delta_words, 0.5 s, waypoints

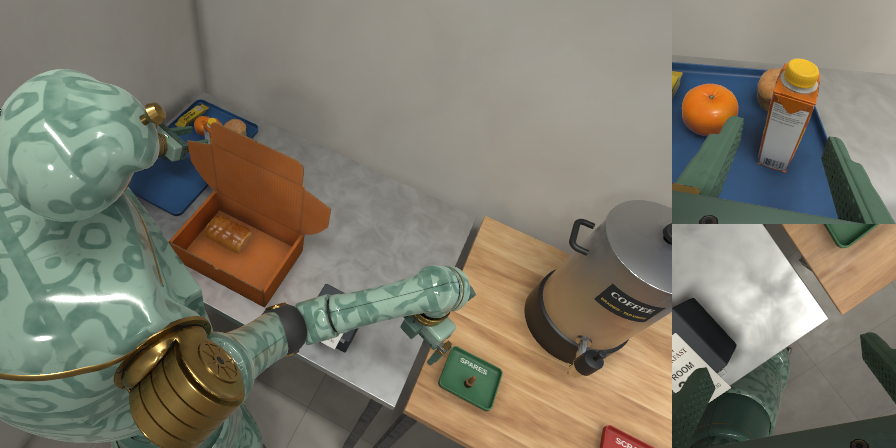R 258 920 382, 0 100 0, 63 0 -78, 110. L -293 1047 1015, 62 38 69, 74 0 -67, 60. Base. Camera 1144, 9 81 57, 99 -11 0

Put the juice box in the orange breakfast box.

R right 0 L right 31 down 15 away 28 tipaway 0 close 6 B500500500
